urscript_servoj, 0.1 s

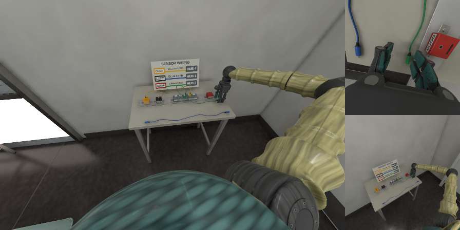R joints 130 81 34 92 96 73 -64, 633 -716 48, 0 1 -100, 94 -33 0, 54. Torso joints 622. Base. Camera 122 -44 670, 61 -29 -74, -43 -90 -1
servoj([2.2774, 1.4090, 0.5891, 1.5977, 1.6769, 1.2825, -1.1102])
rq_move(131)
set_torso([0.622])
set_base([0.000, 0.000, 0.0000])

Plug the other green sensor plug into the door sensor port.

servoj([2.2744, 1.4022, 0.5889, 1.5900, 1.6803, 1.2821, -1.1174])
set_base([0.000, 0.000, -0.0001])
